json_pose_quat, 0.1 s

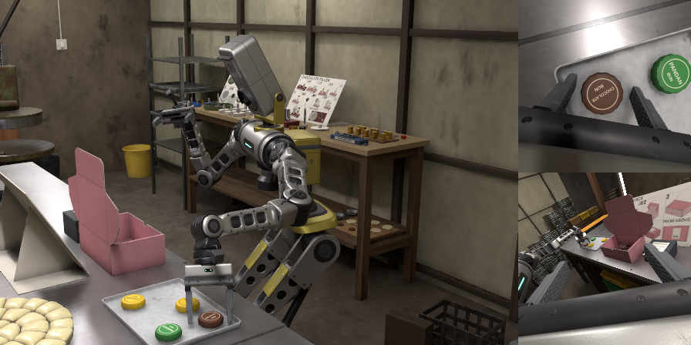R 338 -231 314, 39 92 -7, 90 -40 -16, 110. L 407 718 21, 8 46 -88, 98 -17 0, 78. Base. Camera 674 1996 703, -28 -93 -25, -96 29 0
{"right": {"position": [0.338, -0.231, 0.314], "rotation": [0.419, -0.640, -0.354, -0.538], "gripper": 0.110}, "left": {"position": [0.407, 0.718, 0.021], "rotation": [0.155, -0.743, -0.624, -0.185], "gripper": 0.078}, "base": [0.000, 0.000, 0.000]}

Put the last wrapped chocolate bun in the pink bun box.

{"left": {"gripper": 0.054}}
